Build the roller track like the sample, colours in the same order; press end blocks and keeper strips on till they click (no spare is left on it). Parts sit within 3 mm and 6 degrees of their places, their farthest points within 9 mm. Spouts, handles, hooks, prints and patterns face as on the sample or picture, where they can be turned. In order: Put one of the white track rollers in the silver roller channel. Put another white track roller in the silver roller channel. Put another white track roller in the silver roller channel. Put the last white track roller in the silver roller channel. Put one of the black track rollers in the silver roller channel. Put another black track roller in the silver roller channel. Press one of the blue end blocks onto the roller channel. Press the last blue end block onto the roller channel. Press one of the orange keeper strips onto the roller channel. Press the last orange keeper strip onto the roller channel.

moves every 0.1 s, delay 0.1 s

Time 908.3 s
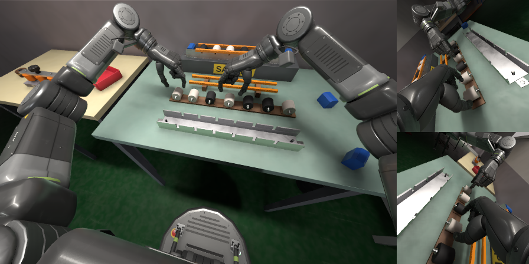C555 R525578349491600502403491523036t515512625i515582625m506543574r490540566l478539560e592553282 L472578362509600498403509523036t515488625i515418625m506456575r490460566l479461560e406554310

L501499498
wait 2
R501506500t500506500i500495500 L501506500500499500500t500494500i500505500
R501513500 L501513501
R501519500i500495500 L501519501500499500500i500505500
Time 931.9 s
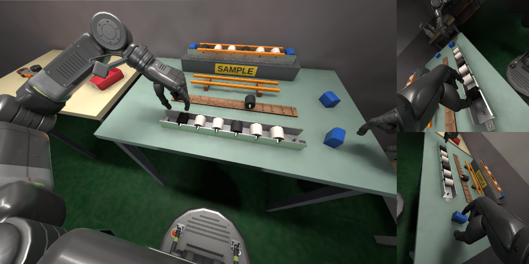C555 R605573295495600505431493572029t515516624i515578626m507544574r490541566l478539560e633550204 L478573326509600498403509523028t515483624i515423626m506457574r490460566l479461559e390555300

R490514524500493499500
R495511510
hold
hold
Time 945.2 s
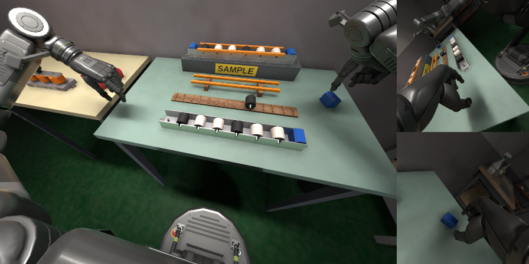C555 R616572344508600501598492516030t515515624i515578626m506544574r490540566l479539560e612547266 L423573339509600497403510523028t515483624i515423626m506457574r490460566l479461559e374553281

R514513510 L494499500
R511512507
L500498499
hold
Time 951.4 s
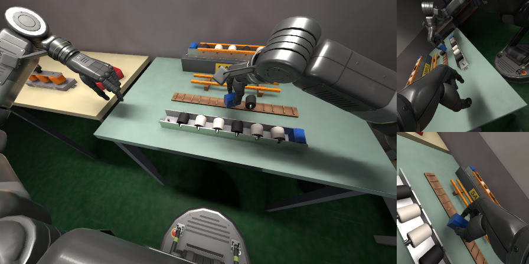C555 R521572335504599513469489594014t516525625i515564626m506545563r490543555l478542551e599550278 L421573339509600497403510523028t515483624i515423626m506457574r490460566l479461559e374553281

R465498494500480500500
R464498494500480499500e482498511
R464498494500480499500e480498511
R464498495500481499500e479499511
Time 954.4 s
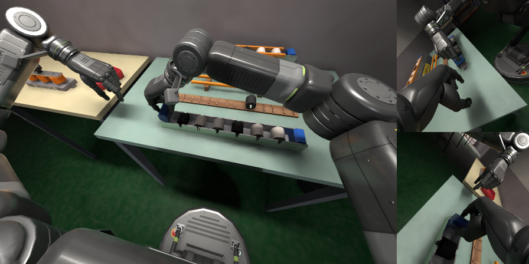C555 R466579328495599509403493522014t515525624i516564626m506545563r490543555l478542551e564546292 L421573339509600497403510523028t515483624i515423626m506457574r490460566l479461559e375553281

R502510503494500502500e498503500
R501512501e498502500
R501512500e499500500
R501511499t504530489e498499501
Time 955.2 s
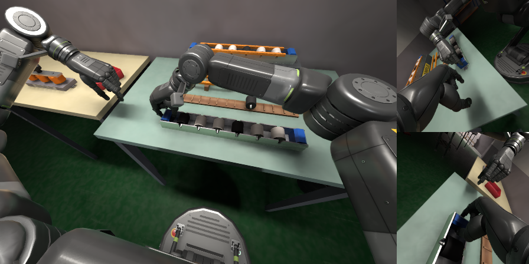C555 R466587329493600502403493523014t516525624i516564626m506545563r490543555l478542551e564546292 L421573339509600497403510523028t515483624i515423626m506457574r490460566l479461559e375553281

hold
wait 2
R501503498
R501507498
R501510499
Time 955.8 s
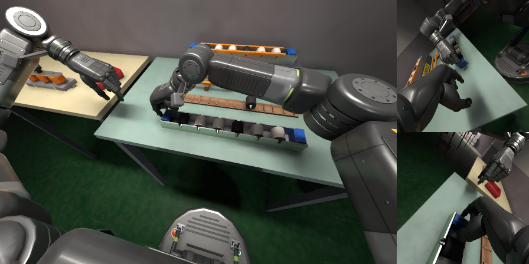C555 R466587329492600502403492523014t516525624i516564626m506545563r490543555l478542551e565546292 L421573339509600497403510523028t515483624i515423626m506457574r490460566l479461559e375553281

R501513499
R501515499
R501517499t502530490
R501517499
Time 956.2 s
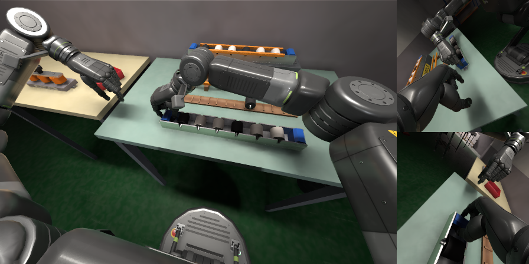C555 R466588330492600503403491523014t516525624i516564626m506545563r490543555l478542551e564547293 L421573340509600498403509523028t515483624i515423626m506457574r490460566l479461559e374553282

R501517499
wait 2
R501509499
R501502499
R501498499
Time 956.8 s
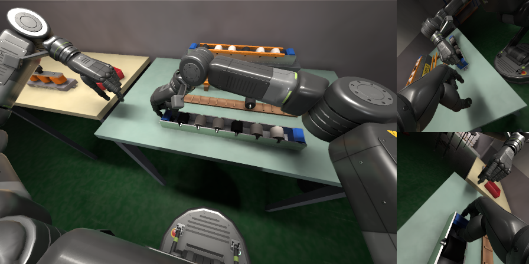C555 R466588330492600503403492523014t515525624i516564626m506545563r490543555l478542551e564547293 L421573340509600497403510523028t515483624i515423626m506457574r490460566l479461559e374553282

R501496499
R501496498
hold
hold
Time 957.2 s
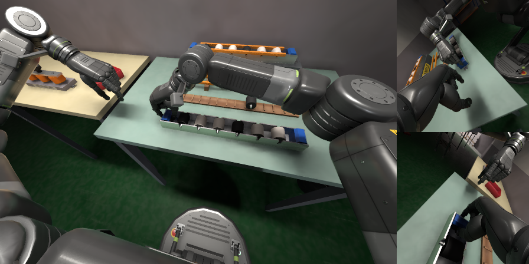C555 R466587329493600502403493523014t516525624i516564626m506545563r490543555l478542551e564546292 L421573339509600497403510523028t515483624i515423626m506457574r490460566l479461559e375553281

hold
R501498499t502523493i503476491 Lt500497500i500504500
R501500499t501508499i501492498 Lt500495500i500506500
Rt500499500i500501500 Lt500495500i500506500
Rt500499500 Lt500499500i500502500
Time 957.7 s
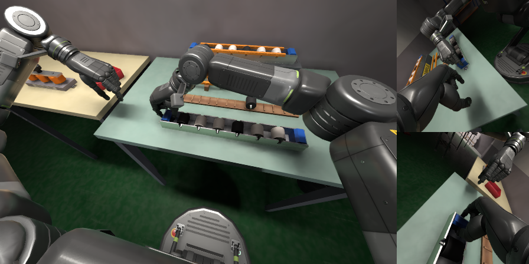C555 R466587329493600502403492523015t516524624i516564626m506545563r490543555l478542551e564547292 L421573339509600498403510523024t515481624i515426626m506457574r490460566l479461559e375553281

R501499499t500499500i500501500 Lt500495499i500506499m500500499l500500499
R501495499t500498500i500502500 L502499500500499500500t500499500i500501500m500500501l501500500
R503483499t500495500i500506500m500500502r500499501l500499501 L508499503500495500500t500497499i500505499m500499500
R506471499t500496499i500506499m500499506r500499502e500483499 L516499506500491500500t500500501i500499500m500500501l500500501
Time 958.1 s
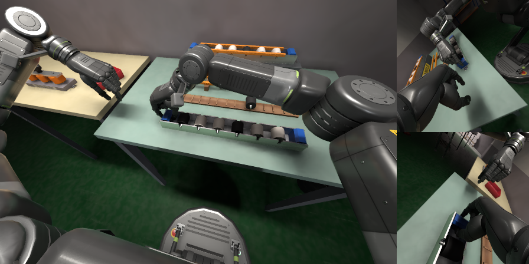C555 R466587329493600502403492523019t516522625i516567626m506545563r490543555l478542551e564547292 L422573339509600497403510523017t515476624i515431625m506457574r490460566l479461559e375553281

R515470502500503500500t499500500m500498507r500499505l501498505 L523499509500486500500
R523476505500507500500i499501500m500499507r500499504l501499504 L527499511500484501500
R529487506500513500500m500500505r500499506l501499506 L528500512500483501500
R533493508500517500500t500501500m500500504r500499505 L529499512500482500500
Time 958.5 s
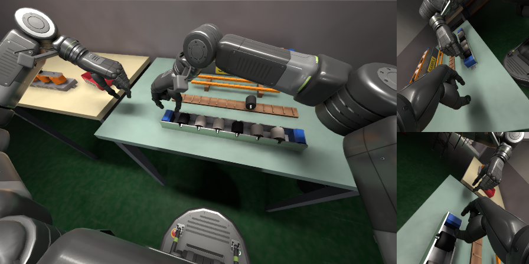C555 R471577331493600502404492527023t515520624i516573625m506543570r490542560l478540555e568541291 L430574343509600499401509506018t515476625i515431625m506457575r490460566l478461560e375553282

R537498508500519500500t500501500r500499504l501499503 L528499512501482500500
R541498509500519500500r500500502l500500502e531489488 L528499512501483500500
R544499510500519500500r500500501l500500501e530489487 L528499512501483500500
R544499511500519500500r500500501e528491486 L527499512500483500500e506498509
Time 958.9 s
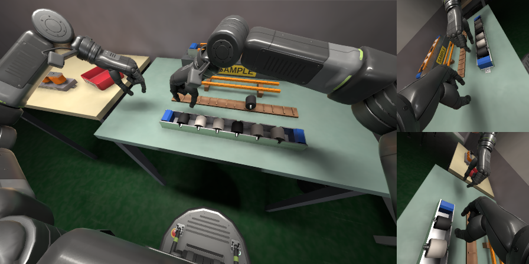C555 R486575334494600504414492550022t515521625i515573626m506543574r490540565l479539559e581536287 L441574349508600501402508481018t515476625i515430625m506457575r490460566l478461560e377554284

R544499511500519500500e526493486 L528499512500482500500
R543499510500519500500 L528499512500482500500
R543500510500519500500 L528500512501483500500
R543499510500519500500 L527500512501483500500
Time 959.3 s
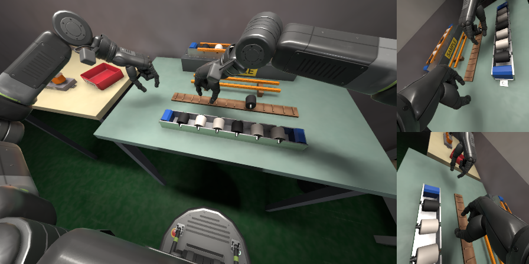C555 R506575340495600506433492574021t515521625i515573626m506543574r490540566l479539560e594533279 L453574355508600503411508455018t515476625i515430625m506457575r490460566l478461560e381553290

R544499511500519500500 L527499512500483500500
R544499511500519499500e517494486 L528499512500482501500
R544499510500519499500 L528499512500482501500
R543498510500519500500 L528499512501483500500
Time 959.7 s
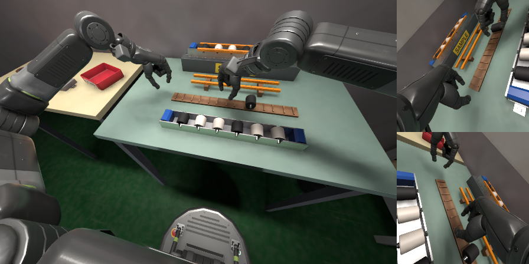C555 R521575344496600507453492588021t515521625i515573626m506543574r490540566l479539560e600532275 L463574360506600504423507437018t515476625i515430625m506457575r490460566l478461560e385552295

R544499510500519500500 L528500512500483500500
R544499511500519500500 L528499512500482500500
R544499511500519500500 L528499512500482500500
R543499511500519500500e507496492 L528499511501483500500
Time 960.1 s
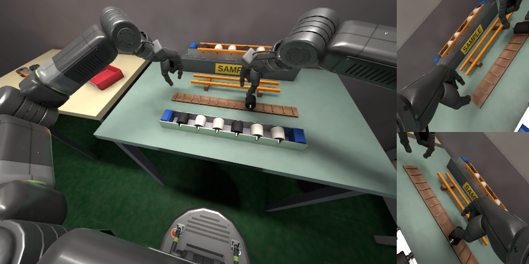C555 R539575349498600507478492597021t515521625i515573626m506543574r490540566l479539560e606531270 L474574366505600505440507420018t515476625i515430625m506457575r490460566l478461560e394552302

R543499510500519499500 L526499511501483501500
R542498510500519499500 L523499510500482501500e529492516
R534499508500519500500 L519499508500482500500
R526499506500518500500 L515499506500484500500
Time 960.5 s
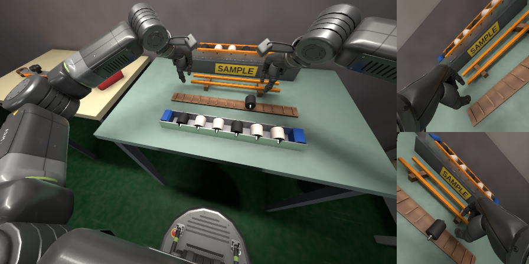C555 R556575354500600507505493600021t515521625i515573626m506543574r490540566l479539560e609530266 L484575371503600506462507408018t515476625i515430625m506457575r490460566l478461560e406550310

R522501505500512500500 L516502506500490500500
R522502505 L517503508500495500500
R516503503500502499500 L513502505
hold
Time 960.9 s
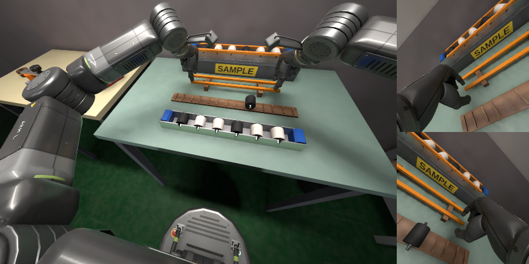C555 R567576356501600507522493597021t515521625i515573626m506543574r490540566l479539560e610531265 L491575374502600506477507403018t515476625i515430625m506457575r490460566l478461560e415549314

L500499499
L498499499501500500500
hold
L500499499
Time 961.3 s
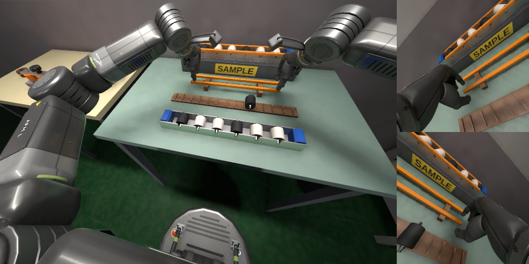C555 R568576357502600507523493597021t515521625i515573626m506543574r490540566l479539560e610531265 L492576375501600507477507403018t515476625i515430625m506457575r490460566l478461560e416549314

hold
R497502503t500505500i500493500 L504502501t500493499i500504500
R492508510500499500500 L510508505
R489514515t500505500i500493500 L515514508i500504500
R489517515t500505500i500493500 L515517509t500496500i500504500
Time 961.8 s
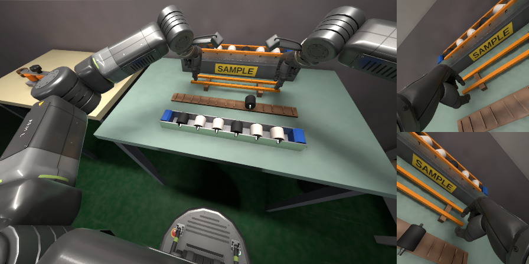C555 R566578360502600507522493597014t515525625i515567626m506543574r490540566l479539560e607533269 L495578376501600507477507403010t515471624i515434625m506457575r490460566l478461560e419550315

R491516510t500505500i501493500 L511516506500501500500i500504500
R495514504t500505500i501492500e495506506 L506514502t500497500i500505500
R498510501t500505500i501493500e498503502 L502511500t500496500i500505500
R499506499t500505500i501493500 L500507499i500505500
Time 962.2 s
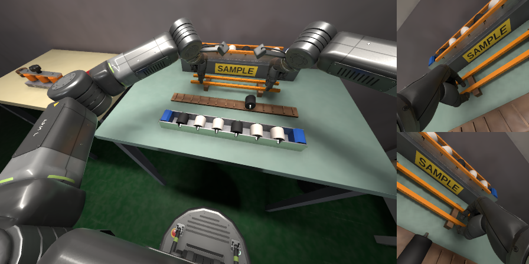C555 R564584363502600507522493597006t515531625i516559626m506543574r490540566l479539560e605535271 L498584378501600506477507403005t515467624i516438625m506457575r490460566l478461560e422552316

R500503499t500505500i500496499 L500503499t500496500i501505500
Rt500505498i501492497 Lt500501500i500502500
R500502499t501515494i503480492m500500498r500500498l500500498 Lt501490497i502511496m500500498r500500499l501500499
Rt503526489i506471486m500500497r500500497l501500497 Lt502479492i504521491m500500497r500500497l501500497
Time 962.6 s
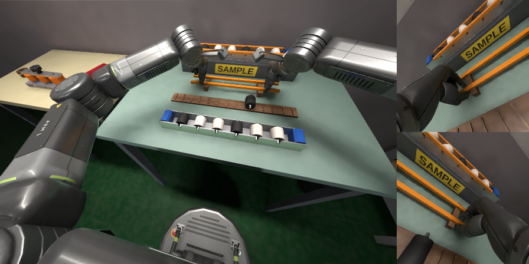C555 R564586364502600507522492597001t515534625i516556626m506543574r490540566l479539560e605535272 L499586379501600507477507403001t515465624i516441626m506457575r490460566l478461560e422554316

Rt503529487i506469484m500500497r500500497 Lt503472487i505528486m500500497
Rm500500497r500500497l501501497 Lm500500497r500500497l501500497
Rm500500497r500500497 Lt503473488i502528486m500500497r500500497l501500497
Rm500500497r500500497l500500498 Lm500500497
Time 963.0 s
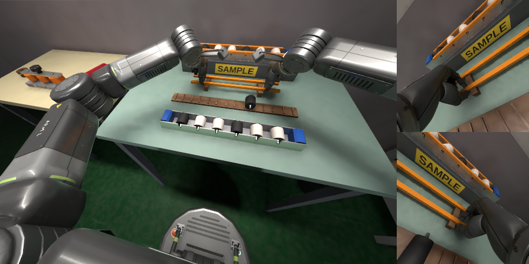C555 R564586364502600507522492597000t515535624i516555626m506543571r490540562l479539556e605536272 L499587379501600507477507403000t516463624i518443625m506457571r490460563l479461557e422554316

Rm500500497r500500497l500500498 Lm500500497r500500497l500500498
hold
Rm500500497r500501497l500501498 Lm500500497r500499497l500499498
R499498498 L499497499
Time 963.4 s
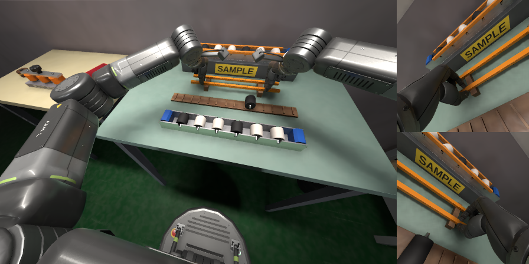C555 R564586364502600507522492597000t515535624i517555626m506543567r490540559l479540553e605536272 L499587379501600507477507403000t515463624i516443625m506457567r490460559l479461554e422554316

R499487496 L499486497m500500497r500499498l500499498
R498476492t503527488m500501498r500501499l500501499 L498474492
R495473476t503522490i505476487 L494471476e490485498
R491478460t503523490i505475487m500501499r499501499 L490478460m500499499r500499499l500499499e481488495
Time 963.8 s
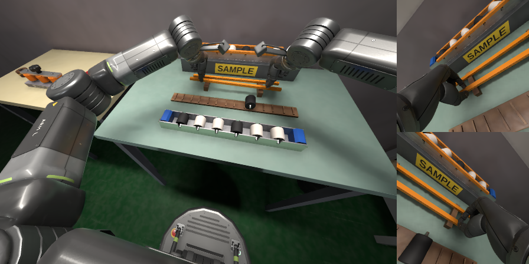C555 R563580361502600507522493597000t515540622i517549624m506544564r490542557l478541552e605534271 L498580376501600507477507403000t515463624i516443625m506456564r490459557l478460552e422552315

R489487450499500501500t501505499i501496498m500499510r500499509l501498507e517489479 L488488449499500500500
R488495448t502515495i503486493m500499507r500499506l501498505e517493479 L487494447
R488499447t503526489i505475486m500500502r500500502l500499502e515494480 L487498447m500499499r499498499
R488501446t503526488m500500497r500500497l500500498 L487501447
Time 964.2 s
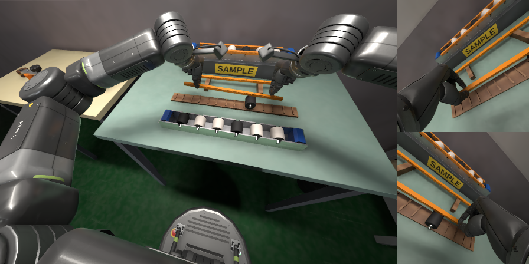C555 R558576339501600507522493597000t515541623i517549624m506543570r490541562l479540556e613529261 L493576354502600506477507403000t516463624i516443625m506455563r490458556l478459551e410548312

R489500449498500500500m500500497r500500497l501501498 L488500448498500500500
R493500466m500500497r500501497l501501498 L492500465
R497500486m500500497r500501497l500501498 L497500486
Ri505474486m500500497l500500498
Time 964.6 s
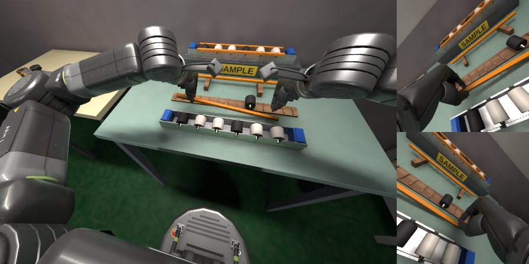C555 R555576326501600506522494597000t513541623i517549625m506543566r490541559l479541554e617528257 L490576340502600505477506403000t516463624i516443625m506455563r490457556l478459551e406549310

Rt505523489i505475486m500501498r500501498l500501498 L501500500
Rt504515493i504483492m500500497r500501497l500501498
Rt503506497i502492497m500501497l500501498
R499500499t502503498i502496498m500500498
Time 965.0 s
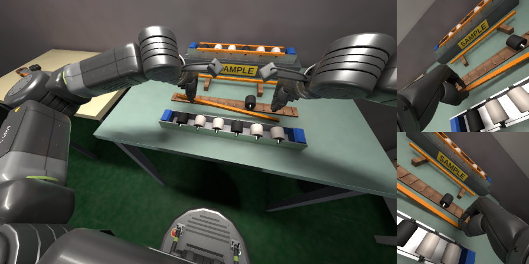C555 R555577325501600505522495597000t514540623i517549625m506544562r490542555l478542551e616528256 L490576340501600505477505403000t516463624i516443625m506455563r490457556l478459551e406549310

R499505502500499500500t501497499i501504500m500500503r500499502l500499501
R498510504501498500500t500489501i498515502m500500508r500499504l501498506
R498511505501497500500t500485501i499520502m500498509r500498508l501498507
R498510505501497500500i498515501m500500509l500499505
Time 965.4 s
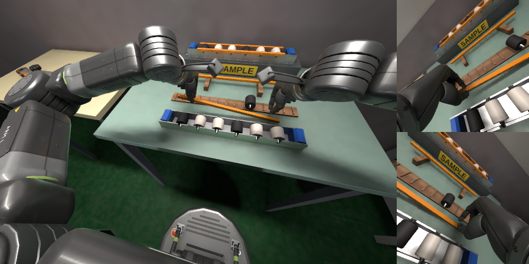C555 R554579327501600506521494598003t514533623i517559626m506544567r491541558l479540554e616529257 L490577340501600505477505403000t516463624i516443625m506455563r490457556l478459551e406549310

R498510505501497499500t500494501m500500502
R498509504m500501503r500500502l500500502
Ri499500499r500500502
R500501500t500501500
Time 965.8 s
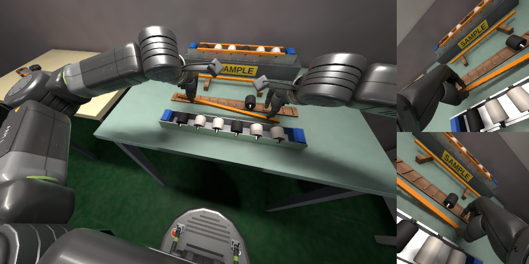C555 R554584329502600506517493598017t514524624i516569626m506543573r491540564l478540558e616532258 L490577340501600505477505403000t516463624i516443625m506455563r490457556l478459551e406549310

Ri499499500r499500502l500500501
hold
Rr500500501
Rt501501500
hold
R499502497
R499506495501501501500
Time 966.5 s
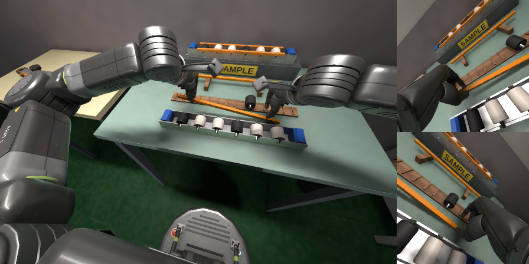C555 R554584329501600507517493598015t515525624i515569626m507544574r490540566l478540559e616532259 L490577340502600505477505403000t515463624i516443625m506455563r490457556l478459551e406549310

R499510494501502501500
R499511495
R499510497
R499507498
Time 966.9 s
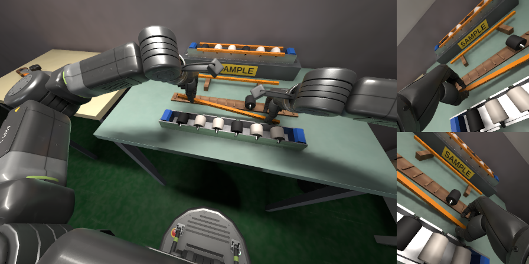C555 R553588327501600507519493598015t515526624i515569626m507544574r490540566l478540559e617534259 L490577340501600505477505403000t515463624i516443625m506455563r490457556l478459551e406549310

R500504499
hold
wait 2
Rt500502501i500494500
Rt500504501i500493500
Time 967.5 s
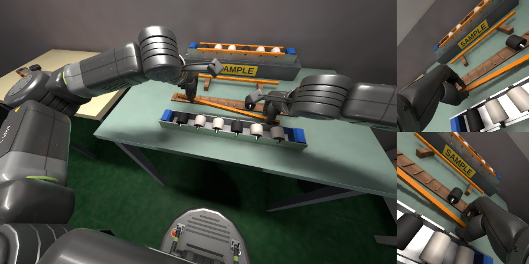C555 R553590327501600507519493598015t515526624i515569626m507544574r490540566l478540559e617536259 L490577340501600505477505403000t515463624i516443625m506455563r490457556l478459551e406549310

Rt500504500i501493500
Rt500506500i501493500
Rt500506500i501493500
Rt500505500i501493500
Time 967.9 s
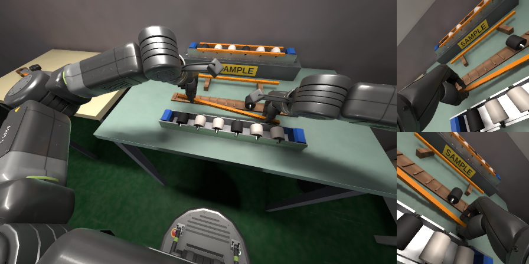C555 R553590327501600507519493598007t515530625i516560626m507544574r490540566l478540559e617536259 L490577340501600505477505403000t515463624i516443625m506455563r490457556l478459551e406549310

Rt500506499i501493499
Rt500509497i501489496m500500499
Rt502520493i504479491m500500497r500500497l501500498
Rt503530487i506471485
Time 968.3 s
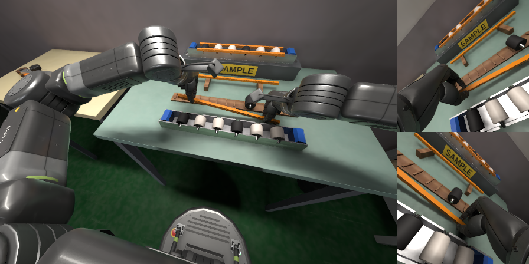C555 R553590327501600507519493598001t515533625i516555627m506544574r490540566l478540559e617536259 L490577340501600505477505403000t515463624i516443625m506455563r490457556l478459551e406549310

Rt503530486i506471484m500500497r500500497l501500497
Rt503531486i506470484m500500497r500500497
Rm500500497r500500497l500500498
Rt503529487m500500497r500500497l500500498
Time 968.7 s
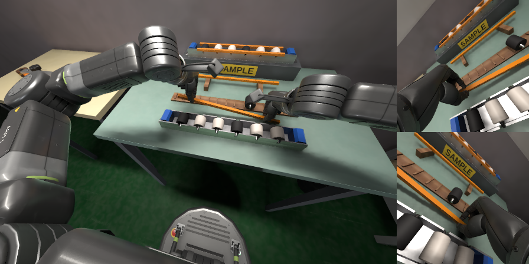C555 R553590327501600507519493598000t515535624i516555626m507544569r490540562l479540556e617536259 L490577340501600505477505403000t515463624i516443625m506455563r490457556l478459551e406549310

hold
Rm500500497r500501497l500501498
hold
Rm500500497l500501498
Rr499501498l500501498
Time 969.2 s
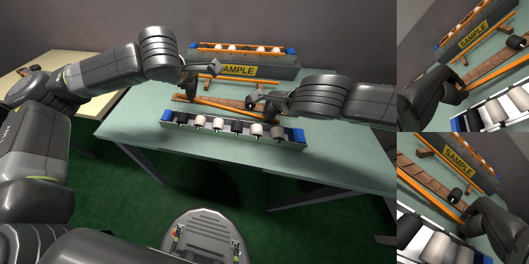C555 R553590327501600507519493598000t515535624i516555626m507544565r491541558l479541553e617536259 L490577340501600505477505403000t515463624i516443625m506455563r490457556l478459551e406549310

hold
R500496499t504530487m500501498r500501499 L499500499
R500492498
R500488497500501499500m500501499r500502499e499491499 L499500499
R501484496e499490498 L499501498501500500500
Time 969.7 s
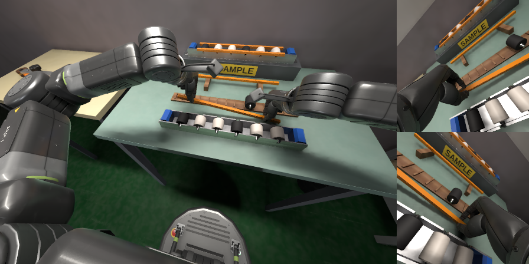C555 R553589327501600507519493598000t515535624i516555626m507545563r490542556l478542551e617535259 L490577340501600505477505403000t515463624i516443625m506455563r490457556l478459551e406549310

R501481494500501500500e500490496 L499503497
R500480492500501500500e501490495 L499505495501500500500
R499484488500501500500 L499505491
R498490483500501500500 L498504485501500500500
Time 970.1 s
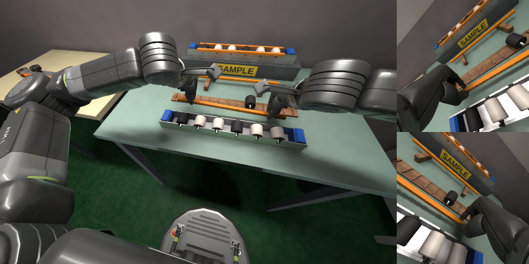C555 R554582325502600507521493598000t515535624i516555626m507545562r490543556l478542551e617531257 L489578339501600506477506403000t515463624i516443625m506455563r490457556l478459551e405550310

R497497482499501500500 L497503483
R497501484499501500500 L497502484
R497502488500501500500 L497502488
R498502491 L499502491
